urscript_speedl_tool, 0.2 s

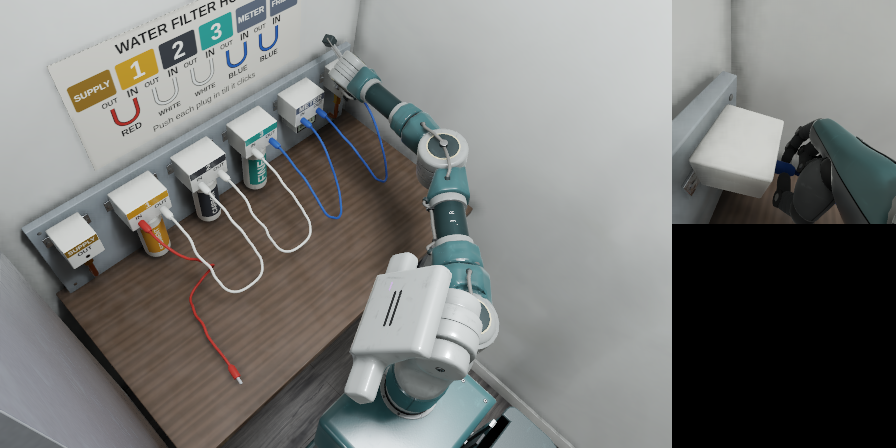R 139 956 1058, -19 94 27, 81 0 59, 4, tips 15 33 106, 19 60 108, 7 45 63, -10 43 56, -22 42 51. Base. Camera 1916, 8 83 55, 100 -9 0

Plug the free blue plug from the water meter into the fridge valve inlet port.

speedl(in_tool([-0.075, 0.005, -0.069, 0.01, -0.01, -0.02]), a=5)
rq_move(233)
set_thumb([0.000, -0.023, 0.004])
set_index([-0.002, 0.023, -0.001])
set_middle([0.000, 0.000, 0.000])
set_ring([0.000, 0.000, 0.000])
set_little([0.000, 0.000, 0.000])
set_base([0.000, 0.000, 0.00])
